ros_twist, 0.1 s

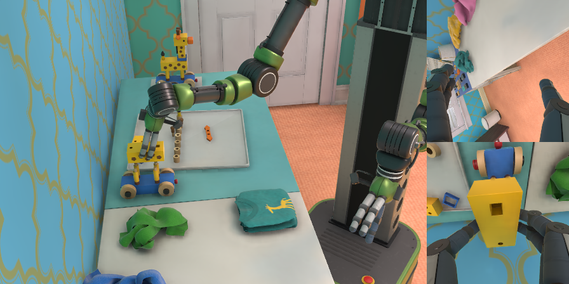R 617 -483 154, 21 -25 -94, 75 66 -1, 48, tips 0 -32 145, 12 33 146, -12 33 147. L 600 221 177, 75 0 -66, -66 0 -75, 126, tips 0 75 145, 12 -74 147, -12 -74 147. Base. Camera 1478 479 1029, -65 -52 -56, -61 79 -4

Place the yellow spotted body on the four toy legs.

right_twist: {linear: {x: 0.013, y: 0.007, z: -0.029}, angular: {x: 0.00, y: 0.00, z: 0.00}}
right_gripper: {position: 0.033}
right_thumb: {thumb_x: 0.000, thumb_y: 0.000, thumb_z: 0.000}
right_index: {index_x: 0.000, index_y: 0.000, index_z: 0.000}
right_middle: {middle_x: 0.000, middle_y: 0.000, middle_z: 0.000}
left_twist: {linear: {x: 0.000, y: 0.000, z: 0.000}, angular: {x: 0.00, y: 0.00, z: 0.00}}
left_gripper: {position: 0.126}
left_thumb: {thumb_x: 0.000, thumb_y: 0.000, thumb_z: 0.000}
left_index: {index_x: 0.000, index_y: 0.000, index_z: 0.000}
left_middle: {middle_x: 0.000, middle_y: 0.000, middle_z: 0.000}
cmd_vel: {linear: {x: 0.000, y: 0.000}, angular: {z: 0.00}}
